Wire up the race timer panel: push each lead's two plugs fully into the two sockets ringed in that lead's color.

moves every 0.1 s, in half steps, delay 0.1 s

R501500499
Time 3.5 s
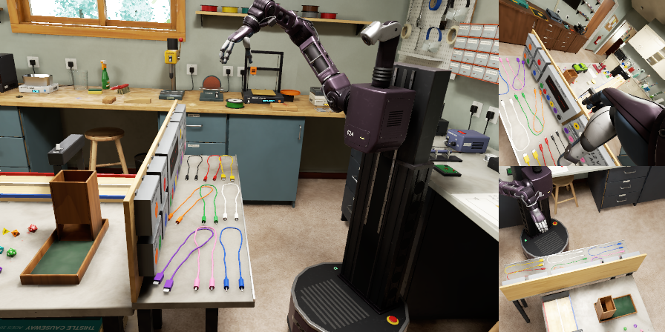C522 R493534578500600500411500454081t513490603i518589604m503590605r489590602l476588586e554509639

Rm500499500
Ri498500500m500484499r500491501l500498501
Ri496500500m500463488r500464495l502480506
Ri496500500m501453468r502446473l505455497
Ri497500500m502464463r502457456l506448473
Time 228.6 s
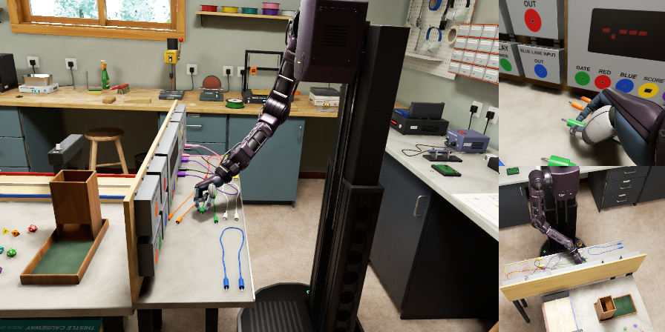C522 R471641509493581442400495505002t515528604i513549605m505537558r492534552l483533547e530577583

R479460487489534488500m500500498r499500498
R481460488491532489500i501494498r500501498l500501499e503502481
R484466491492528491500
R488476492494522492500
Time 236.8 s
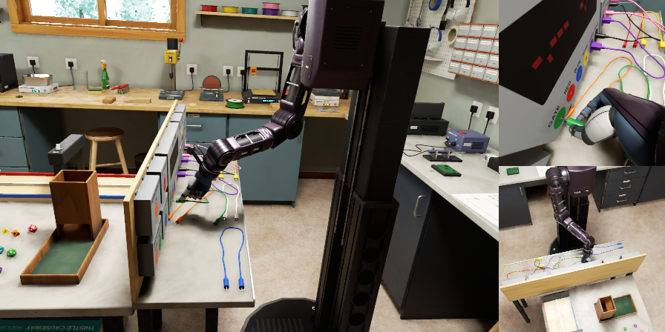C522 R457632504445569453491550586002t517528604i513549605m505537555r492535549l482534545e536578542

R494500498
R493500499e489498503
R493500499e488498508
Re491498508
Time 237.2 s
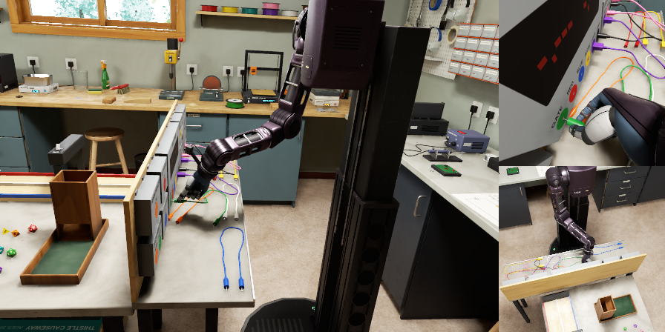C522 R455632504445569453491550586002t517528604i513549605m505537555r492535549l482534545e535577542

hold
Rt500507498i501493498
Rt500509498i501491498m500501499r499501499l500501499
Rt501510497i502490497m500501498
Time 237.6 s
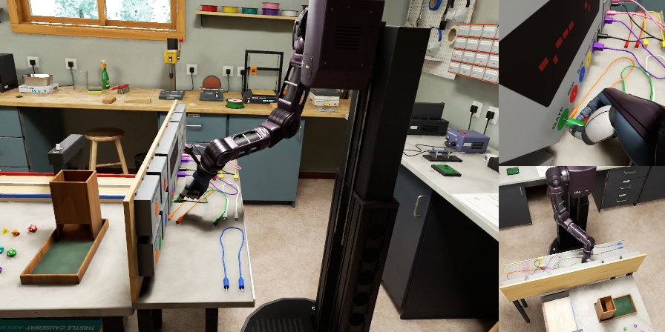C522 R455632504445569453491550586002t516529604i513550605m505537555r492535549l482534544e534577543

Rt501508498i502491497
Rt501509497i502489496r500501499l500500499
R497500497t501514495i502484494
R493500496500502500500t502517493i503482492
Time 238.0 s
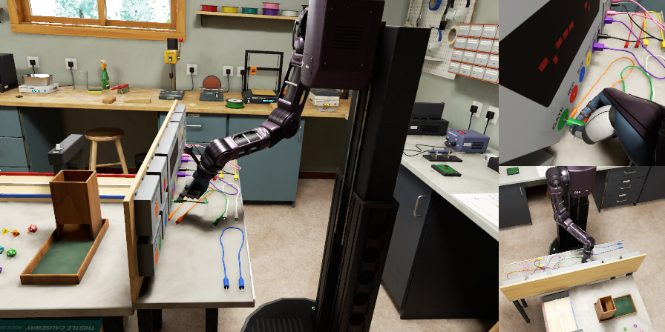C522 R455632504445569453491550586002t516529604i513549606m505538553r491536548l482535543e534577543

R488498495
R486498495t502517493i503481492
R484498494
R483498493e480496498
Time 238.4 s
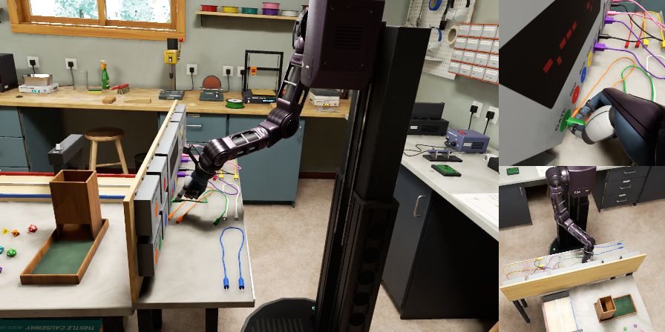C522 R454632504445570454492550586001t517530603i517549606m505538553r491536547l482535543e533577542

R484498491t503516494i499480491e480496501
hold
R488500492t506516494
Ri503482493
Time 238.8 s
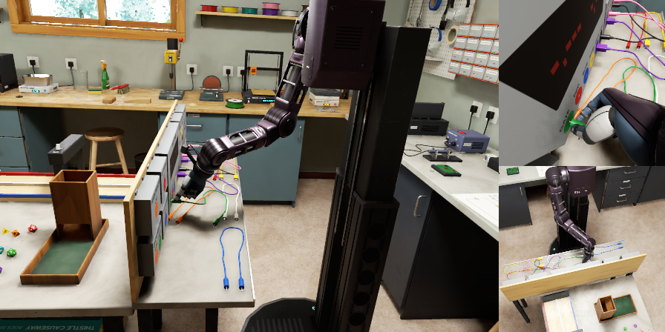C522 R452632504445570454492550586000t514531603i513549605m505538553r491536547l482535543e530576543

hold
hold
R494502495t503508498i502490497
R496500496t499499500i500499500
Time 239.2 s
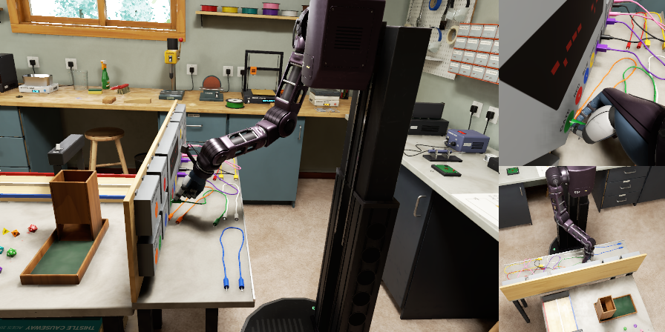C522 R452632503445569454492550586000t515532603i513550606m505538553r491536547l482535543e530576543

R497500497t499497500i499502500
Rt499495500i499503499
R500502497t500493500i500505499m500500502r500500501l500500501
R504500498t499493501i500505499m500501503r500497503l501498502
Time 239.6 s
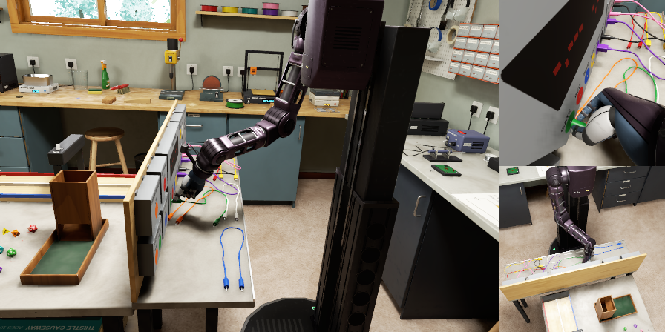C522 R452632503445569454491550586005t514528603i513553606m505538553r491536547l482535543e530576543

R514502499t499496501m500500504r500499503l500498504
R523504501i500501500m500497505r500498505l500499503
R530506502m500498504l500500502
R527504503m500500504r500499504l501500501
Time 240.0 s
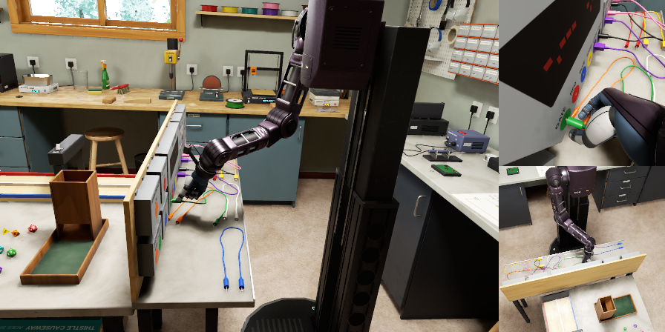C522 R455632504445569454492550586011t513523604i513557605m505536558r492534552l482533547e532577543

R518504500m500501503r500500502l501500501
Rm500500502r500500502l500500501
Rl500500501
Rm500500501l500500501
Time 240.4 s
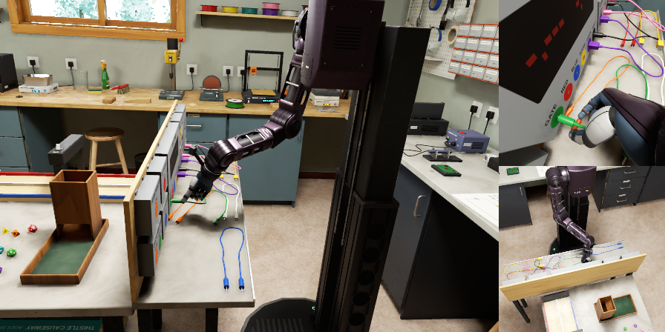C522 R458633504445569454491550586011t513523604i513557605m505536562r492534555l482533548e536578544

Rl500500501
Rl500500501
Rl500500501
Rt499505500i500496500
R500500497l501500501
Rt500505500i500496500
Rt500505500i500495500
